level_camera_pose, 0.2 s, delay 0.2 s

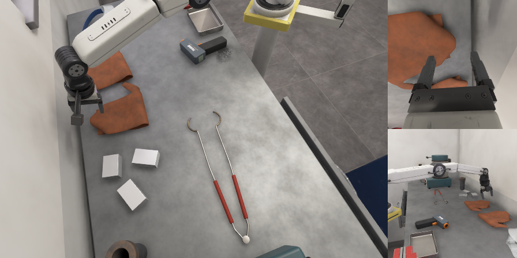R -354 528 343, -27 96 -7, -92 -28 -26, 59. Camera 753, -6 89 45, 100 7 0
R411632336473596493408472474059

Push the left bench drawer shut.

R419627336473596493408472474055
